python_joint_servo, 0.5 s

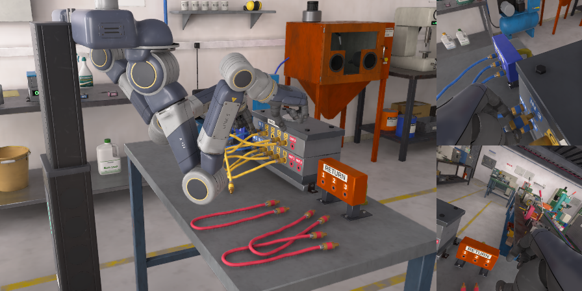R joints 44 29 10 129 46 -111 -6, 397 -351 1167, 37 20 -91, 92 -17 34, 20, tips 15 23 125, 15 71 126, 6 43 74, -10 40 66, -21 40 59. L joints -55 47 59 82 -65 -76 87, 588 151 993, 44 -17 -88, -11 -98 14, 6, tips 17 -31 124, 16 -59 125, 7 -45 63, -10 -43 56, -22 -41 51. Torso joints 680. Base. Camera -255 -1199 1445, 44 84 -31, 89 -46 0
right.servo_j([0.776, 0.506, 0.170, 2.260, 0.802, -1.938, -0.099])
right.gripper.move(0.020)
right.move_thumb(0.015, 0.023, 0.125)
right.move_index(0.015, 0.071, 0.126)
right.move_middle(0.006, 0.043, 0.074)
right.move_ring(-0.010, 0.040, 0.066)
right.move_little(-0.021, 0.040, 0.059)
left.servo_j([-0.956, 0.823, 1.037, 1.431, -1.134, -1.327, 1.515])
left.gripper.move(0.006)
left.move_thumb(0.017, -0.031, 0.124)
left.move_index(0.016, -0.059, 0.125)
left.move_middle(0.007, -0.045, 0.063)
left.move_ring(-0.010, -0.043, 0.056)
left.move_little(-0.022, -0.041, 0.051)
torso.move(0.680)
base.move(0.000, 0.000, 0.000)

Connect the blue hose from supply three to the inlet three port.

right.move_thumb(0.014, 0.023, 0.124)
left.servo_j([-0.933, 0.838, 1.028, 1.401, -1.140, -1.319, 1.519])
left.gripper.move(0.000)
left.move_thumb(0.019, -0.042, 0.121)
left.move_index(0.017, -0.049, 0.122)
left.move_ring(-0.011, -0.043, 0.056)
left.move_little(-0.021, -0.041, 0.051)
